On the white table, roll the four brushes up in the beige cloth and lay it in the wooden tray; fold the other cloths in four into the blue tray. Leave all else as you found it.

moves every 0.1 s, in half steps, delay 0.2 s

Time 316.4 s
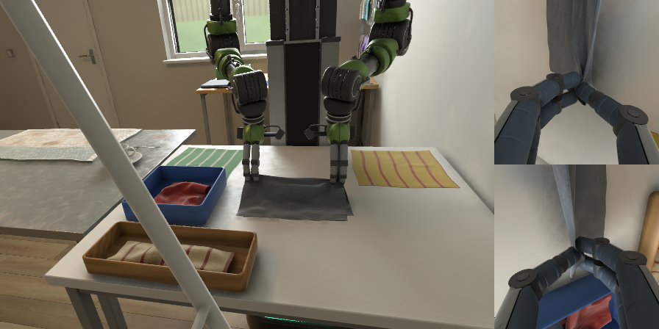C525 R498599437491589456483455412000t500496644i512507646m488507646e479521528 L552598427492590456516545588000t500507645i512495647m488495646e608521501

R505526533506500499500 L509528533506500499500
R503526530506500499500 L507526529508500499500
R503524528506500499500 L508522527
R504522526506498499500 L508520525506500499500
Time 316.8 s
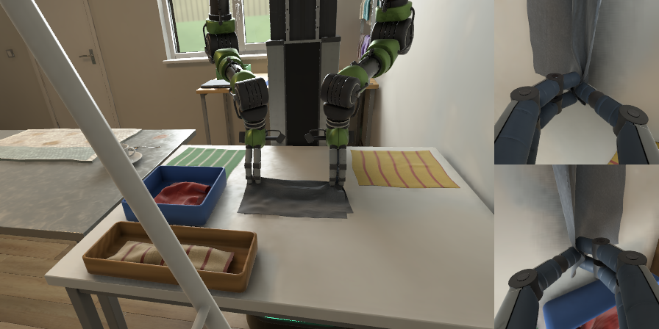C525 R499603443492591459483458411000t500496644i512507646m488507646e478520529 L553603433492591459516542589000t500507645i512495647m488495646e609521502

R504518524506498499500 L506518523506500499500
R502516520 L504516520
R501510514504500500500 L505512514
L503506508
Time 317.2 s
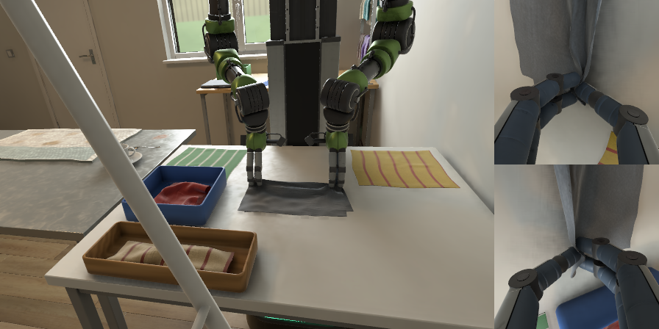C525 R500607447493592462483461409000t500496644i512507646m488507646e478520530 L554607436493592462516539591000t500507645i512495647m488495646e610520502

hold
hold
R500498502500500498500i500482491m500482491 L502498500502500498500t500477486i500520489m500517491
R500494500502500498500t500512492i500491495m500491495 L502496498t500487492i500510494m500508495
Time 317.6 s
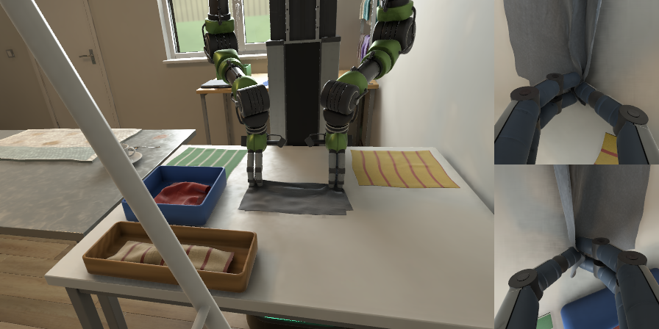C525 R500608447492592463483462409000t500496644i512507646m488507646e478520530 L554607437493592462516538591000t500507645i512495647m488495646e610520502

R498492500t500491499i500508499m500508499 L502494498504502498500t500506498i500492498m500491499
R498492498502500498500t500481501i500515500m500519501 L500494498t500520501i500479500m500480501
R498492498502500498500t500474502i500521501m500521501 L500494498t500523502i500478501m500477502
R500490498502500498500m500515501 L498492496502500500500t500517502i500482501m500483501
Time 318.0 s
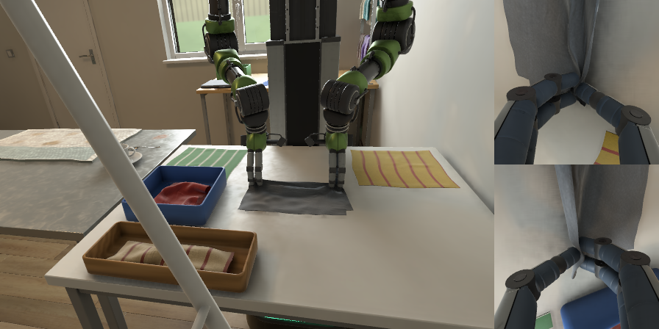C525 R500607447493593464483463409007t500489643i512513645m488514645e478520530 L555607437493593464517536592008t500513644i512488645m488488645e610521502

R502480496504504496500t500491501i500509501 L500490496t500507500i500492500m500492500
R502470496505510494500m500502500 L500486498m500498500
R503460494505516492500 L502482498
R503458494507518493500 L502480498
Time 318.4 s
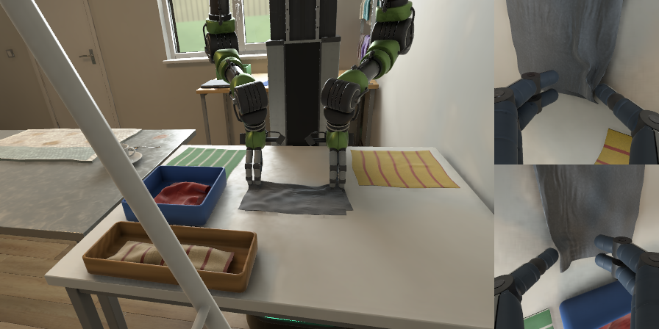C525 R500604447494594466480465408040t500471646i512528647m488528646e479520529 L555605436493594465517535592041t500530645i512472647m488472647e609521502

R503466492507520493500 L502478496
R505476490507524495500 L504478498
R505488490505528494500 L504476496
R507492489505530494500 L506476497
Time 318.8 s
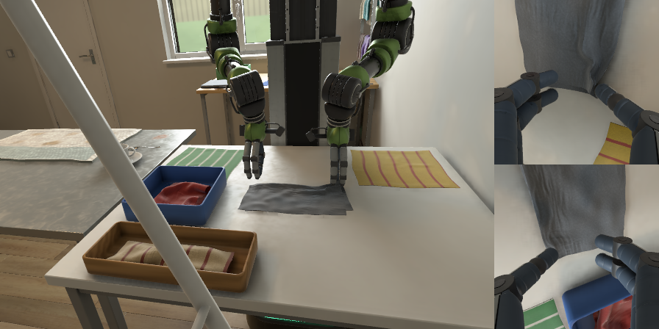C525 R501598446495595470468470410040t500471646i512528647m488528646e480521529 L555602436493593465517535592041t500530645i512472647m488472647e609520502

R509494491505530492500 L508480497
R511494491505532492500 L508484497
R511496489505534492500 L510486497
R511496487505536494500 L511488495
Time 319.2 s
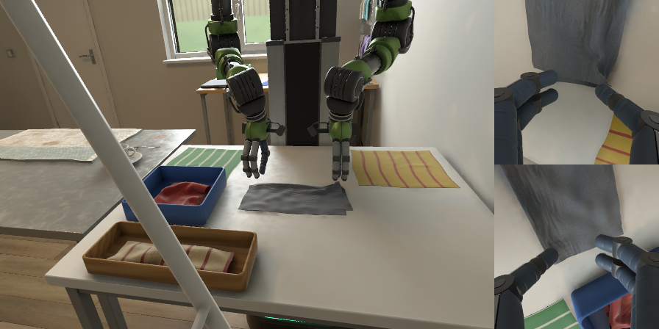C525 R502597444493596474451474417040t500471646i512528647m488528646e481521527 L556598435493594465517535592041t500530645i512472647m488472647e610520504

R513496487507536495500 L513490493500500498500
R515494487507536493500 L515490493
R517496488507538493500 L519490494
R517496486505538492500 L521490494
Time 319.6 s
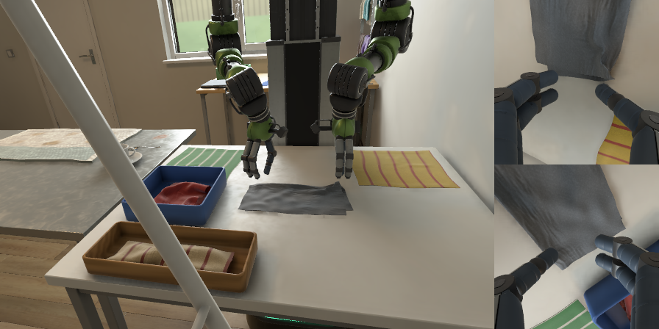C525 R504596442492597479433479428040t500471646i512528647m488528646e482522524 L558596434494594465518535592041t500530645i512472647m488472647e609520504

R519496486505538492500 L523492494500500500500
R521496486505538492500 L523492494
R521496486507538493500 L525492494502500500500
R521498486507538493500 L527492492
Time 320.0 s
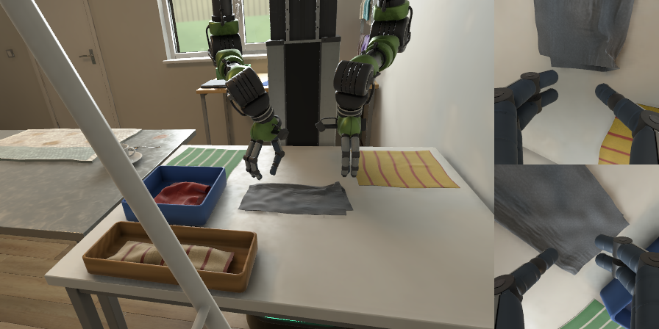C525 R507596439492598484418484445040t500471646i512528647m488528646e482522521 L562595433494594466518535592041t500530645i512472647m488472647e608520507

R523496486505538492500 L529494493
R525498486505538492500 L531494493
R525498486505538492500 L531494493
R525498486505536492500 L533494493
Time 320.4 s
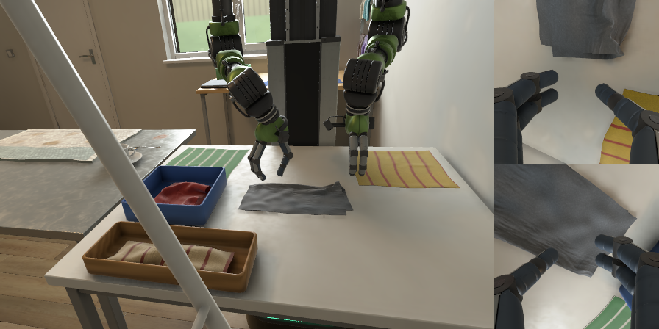C525 R511595437493599490407489465040t500471646i512528647m488528646e482523519 L567594431493594467518534592041t500530645i512472647m488472647e607519509

R525498486505536492500 L533496493
R527498486505534492500 L533496493
R527498488505532492500 L533498493
R525498488505530494500 L533498493
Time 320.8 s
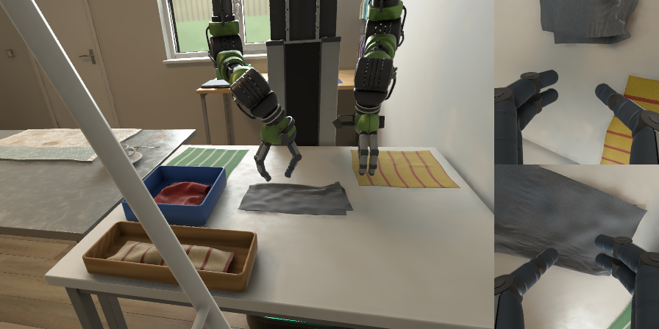C525 R516595434495600494401495485040t500471646i512528647m488528646e482523517 L572593430493594467518534592041t500530645i512472647m488472647e605519511

R525498488505530494500 L531498493
R525498490505528494500 L531496493
R523500492503526494500 L529498495
R521500492503522494500 L527498494
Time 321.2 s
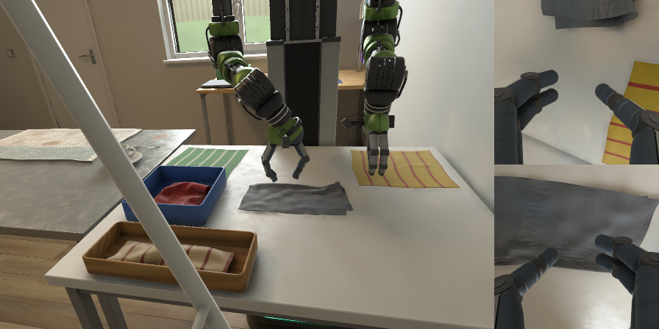C525 R520595432498600498400498503040t500471646i512528647m488528646e482523516 L578593428493594467518534592041t500530645i512472647m488472647e602519512

R519500492502520496500 L524498496
R519498494502518496500 L520498496
hold
R506498499 L506500499
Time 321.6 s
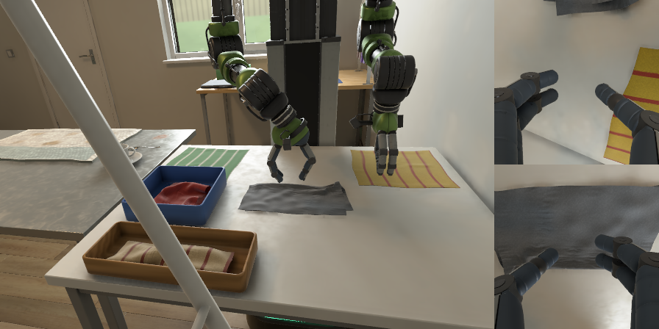C525 R524595430500600500401500516040t500471646i512528647m488528646e482523515 L582593427494594466518534592041t500530645i512472647m488472647e599519513

hold
hold
hold
R500508502t500498500i500502500m500502500 L500498502502500500500
R500516502
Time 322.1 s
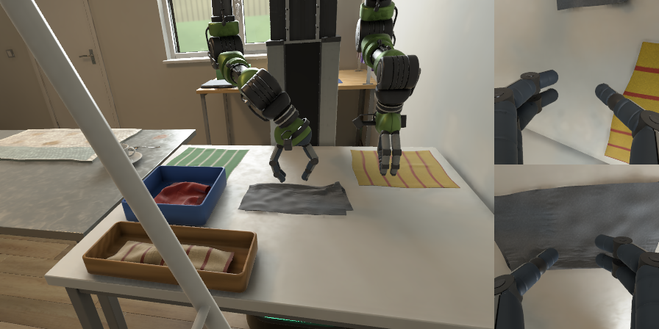C525 R525595430501600500402501518040t500471646i512528647m488528646e482523514 L583593427494594466518534592041t500530645i512472647m488472647e599519513

R500526502
R502532502 L500500502
R502536502
R502540504
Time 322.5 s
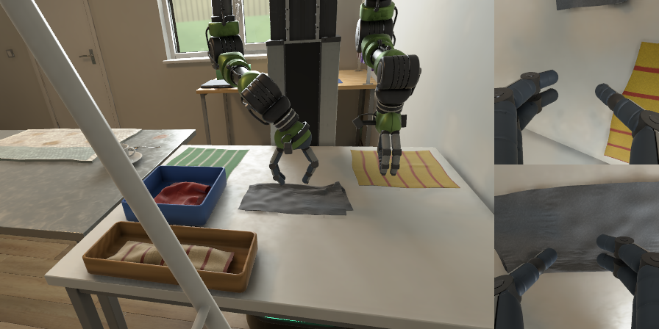C525 R525599430501600500402501518044t500469646i512530647m488530646e483523514 L583593427494594467518533593041t500530645i512472647m488472647e599519513

R502540504
R502538504498502498500
R502532502
R500526502
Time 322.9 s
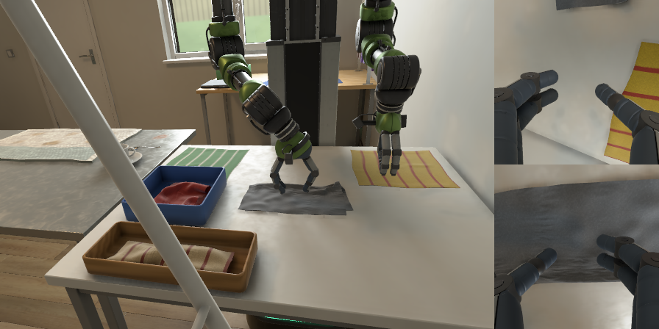C525 R525606431501600500402501518044t500469646i512530647m488530646e483523512 L583593427494594467518533593041t500530645i512472647m488472647e599519513

R500516502500500500500
hold
hold
hold
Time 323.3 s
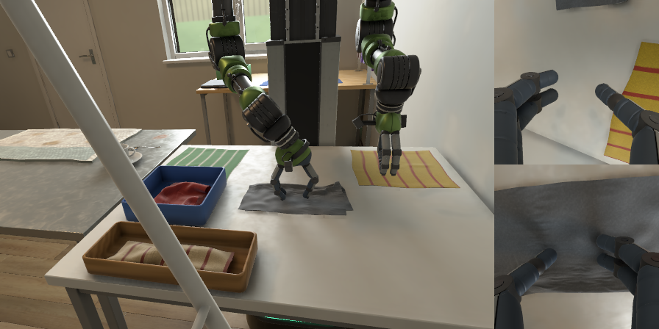C525 R525609431502600500402502519044t500469646i512530647m488530646e483524511 L583593427494594467518533593041t500530645i512472647m488472647e599519513

hold
R500502502
R500504502
R500508502
R500508500
R500508502
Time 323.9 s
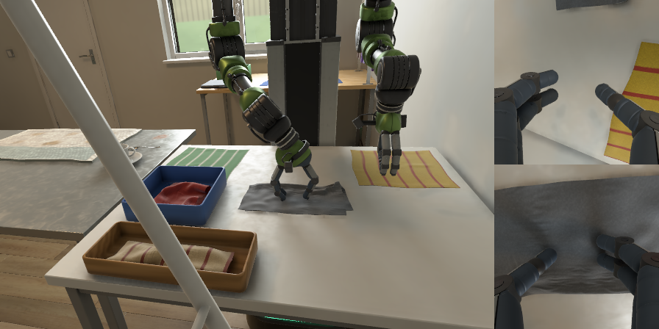C525 R525610431502600500402502519044t500469646i512530647m488530646e483524511 L583593427494594467518533593041t500530645i512472647m488472647e599519513

hold
R500506502
Rt500505500i500496501m500497501
Rm500496501
Rt500506500i500495501
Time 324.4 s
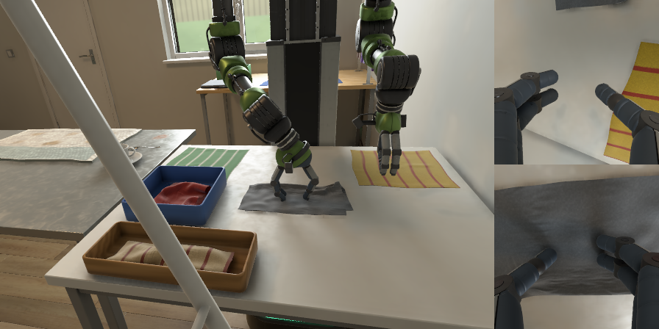C525 R525610431501600500402501519044t500469646i512530646m488530646e483524511 L583593427494594467518533593041t500530645i512472647m488472647e599519513

Rt500506500i500495500m500495500
Rt500506500i500495500m500495500
R502504502t500506500i500495500m500495500
Rt500506500i500495500m500495500
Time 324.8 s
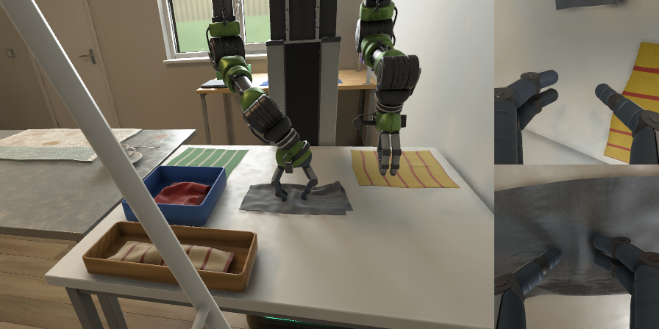C525 R525610431501600500402501519032t500476646i512525647m488526646e483524511 L583593427494594467518533593041t500530645i512472647m488472647e599519513

R500506502t500506499i500495500m500496500
Rt500506499m500496500
Rt500506500i500496501m500496501
Ri500496500m500496500
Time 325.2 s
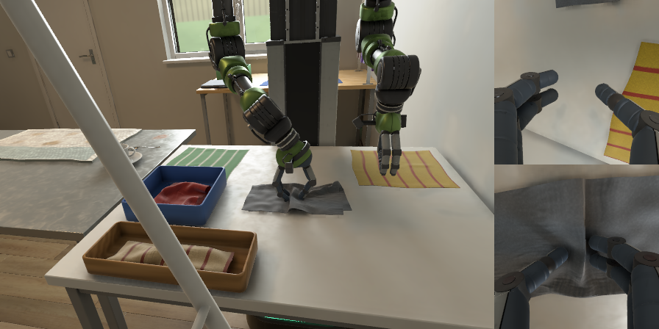C525 R525610430501600500402501519020t500483645i512521646m488521646e483524511 L583593427494594467518533593041t500530645i512472647m488472647e599519513

Rt500505500i500496500m500496500
Rt500505500i500495500m500496500
Rt500505500m500496500
Rt500505500i500496501m500496501
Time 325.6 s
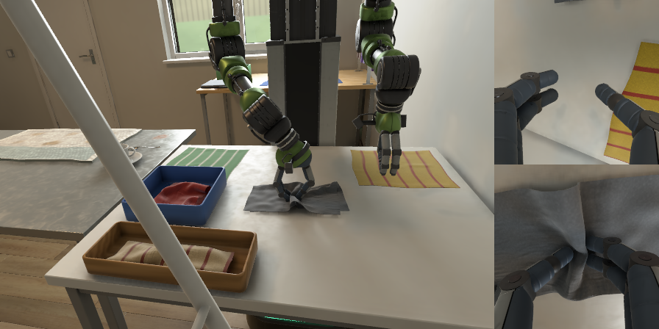C525 R525610430501600499402501519010t500489646i512517646m488516646e483524511 L583593427494594467518533593041t500530645i512472647m488472647e599519513

R500506504t500501499i500496500m500496500
Rt500500499i500495500m500495500
R500506504i500494499m500494499
Ri500494500m500494500
Rt500501500i500494500
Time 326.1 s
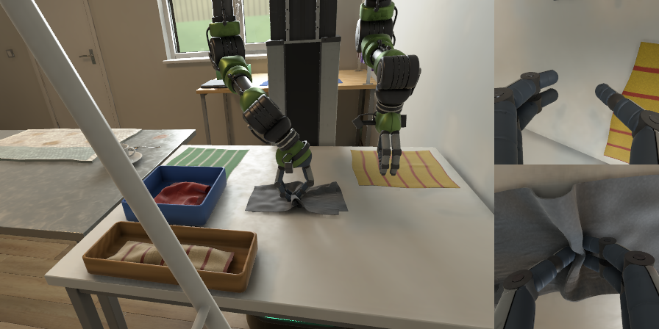C525 R525610430501600499402502519006t500489646i512513647m488513647e483524511 L583593427494594467518533593041t500530645i512472647m488472647e599519513

Ri500499500m500494500
Ri500500499m500494499
Rm500493499
Ri500499500m500498499
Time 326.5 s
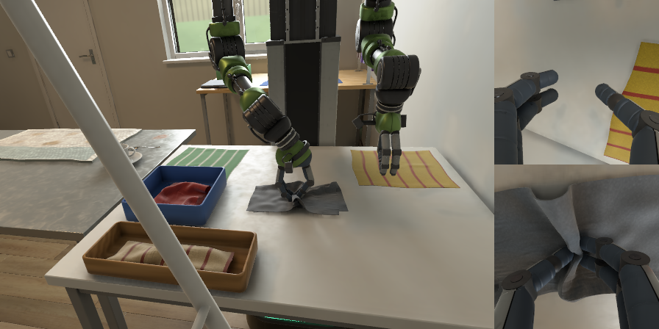C525 R525610430501600499402502519005t500488646i512511647m488509647e483524511 L583593427494594467518533593041t500530645i512472647m488472647e599519513

Rt500511495i500492498m500492497
Rt500520490i500485494m500486493
Rt500526485i500480491m500481490
Rt500522487
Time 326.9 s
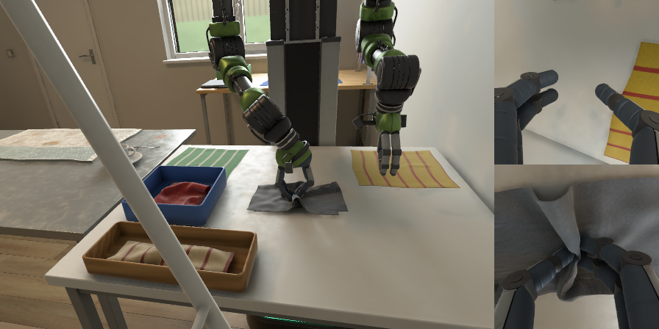C525 R525610430502600500402502519000t500493644i512508646m488505646e483524511 L583593427494594467518533593041t500530645i512472647m488472647e599519513

R500506502
Rt500521488
hold
hold
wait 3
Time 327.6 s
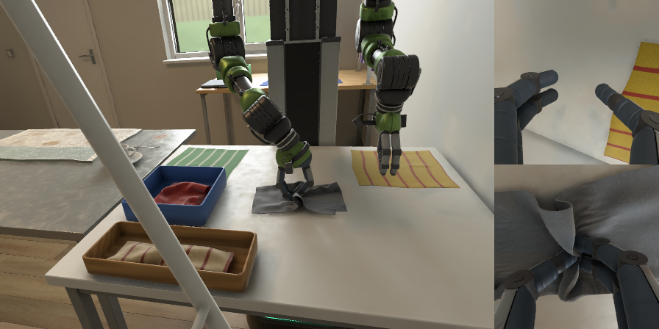C525 R525610430502600499402502519000t500493644i512506645m488505646e483524511 L583593427494594467518533593041t500530645i512472647m488472647e599519513

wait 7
R500494502
R500488502
R500476502
R500466502
R498460502
R498458502
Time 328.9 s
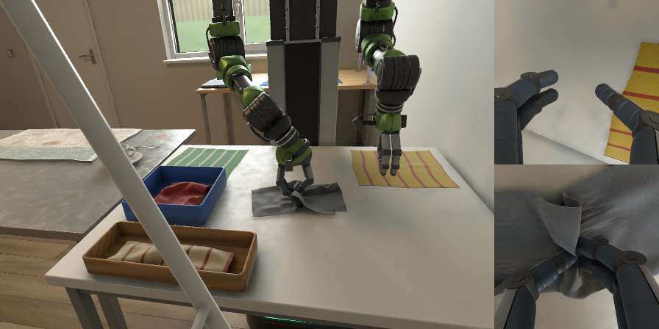C525 R525607431502600500402502519000t500493644i512505645m488505646e483524512 L583593427494594467518533593041t500530645i512472647m488472647e599519513

R498462502
R500468502
hold
hold
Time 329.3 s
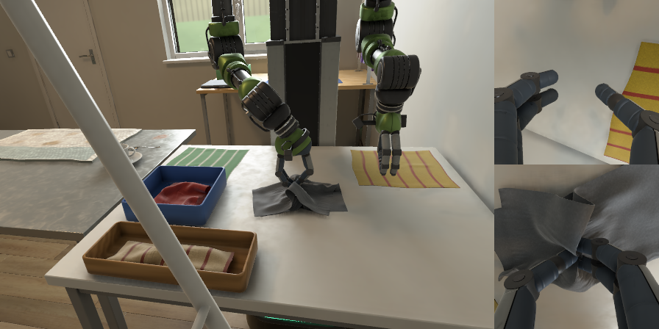C525 R525600431502600500402502519000t500493644i512505645m488505646e482523514 L583593427494594467518533593041t500530645i512472647m488472647e599519513

R500496500
hold
hold
hold
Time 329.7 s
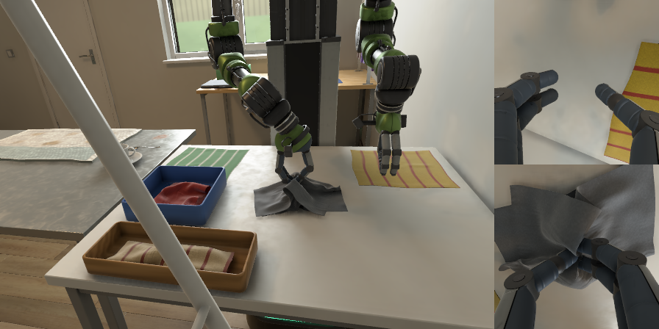C525 R525599431502600500402502519000t500493644i512505645m488505646e482523514 L583593427494594467518533593041t500530645i512472647m488472647e599519513

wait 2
R500508502
R502516500
R502526500500498502500
R502530500
R500532500
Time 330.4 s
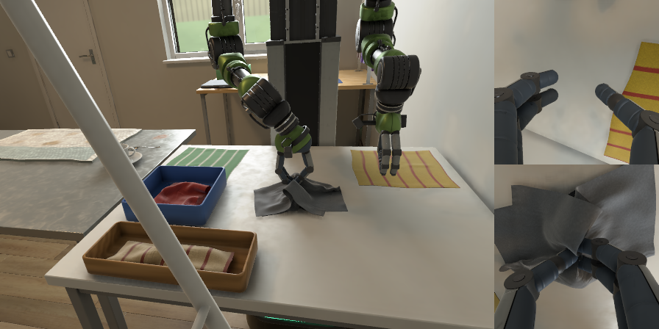C525 R525601430502600500402502519000t500493644i512505645m488505646e483523513 L583593427494594467518533593041t500530645i512472647m488472647e599519513

R500532500500500502500
R502530500
R502526500
hold
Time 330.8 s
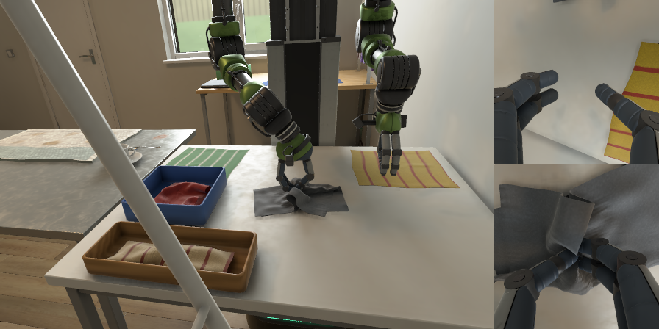C525 R525607430500600500402500518000t500493644i512505645m488505646e483524511 L583593427494594467518533593041t500530645i512472647m488472647e599519513

hold
R500502502
hold
hold
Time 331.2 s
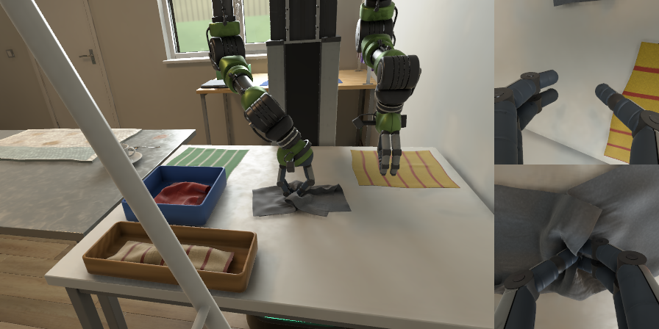C525 R526609430500600500402500518000t500493644i512505645m488505646e483524511 L583593427494594467518533593041t500530645i512472647m488472647e599519513

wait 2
R500502502
hold
R500504500
Rt500516490i500490494m500488493
R500498500t500497498i500508500m500506499
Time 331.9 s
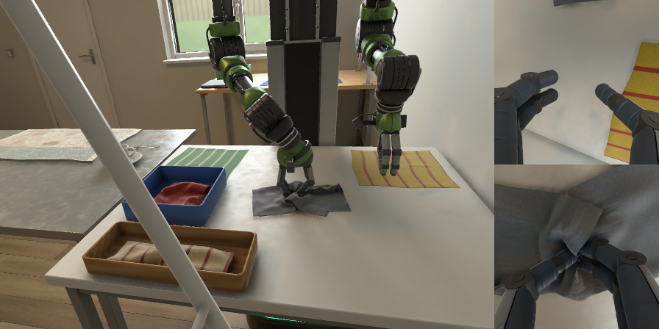C525 R526610430500600500402500518000t500493644i512505645m488505646e483524510 L583593427494594467518533593041t500530645i512472647m488472647e599519513

Rt500477502i500523502m500525501
R498496502t500470503i500530503m500533502
Rt500469502i500527502m500530501
R500498502i500518500
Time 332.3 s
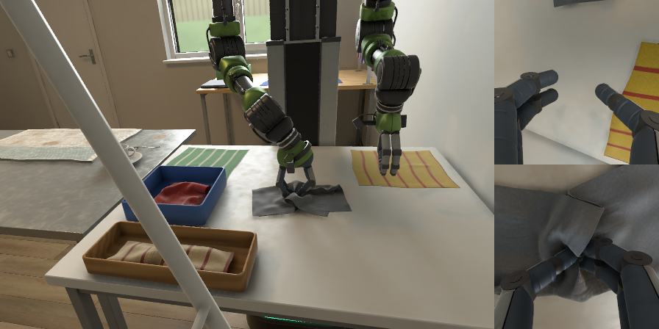C525 R526610430500600500402500518019t500482644i512518646m488518646e483524510 L583593427494594467518533593041t500530645i512472647m488472647e599519513

Rt500491500m500508500
hold
Rm500501500
hold
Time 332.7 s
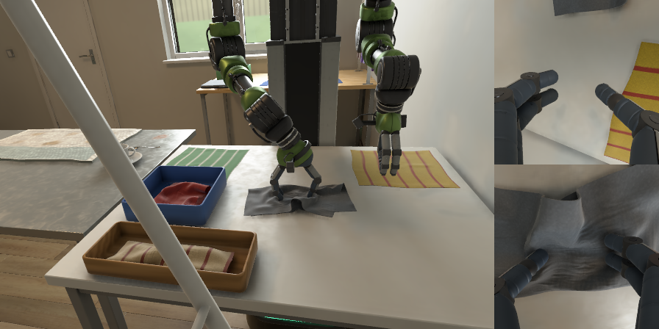C525 R526609430500600500402500518066t500458646i512541647m488541647e483524511 L583593427494594467518533593041t500530645i512472647m488472647e599519513

hold
R500502502
hold
R500504502
R500504500
R500504500
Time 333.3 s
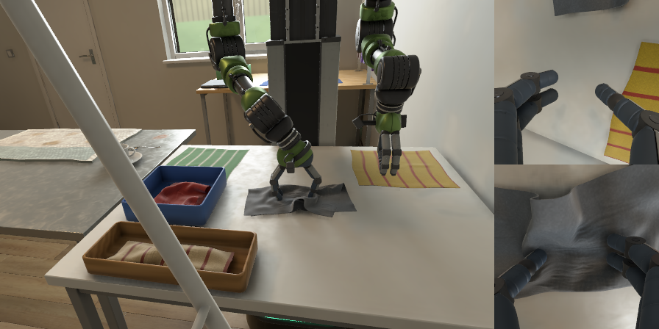C525 R526610430500600500402500518066t500458646i512541647m488541647e483524510 L583593427494594467518533593041t500530645i512472647m488472647e599519513

R500504502
hold
hold
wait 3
Rm500500501
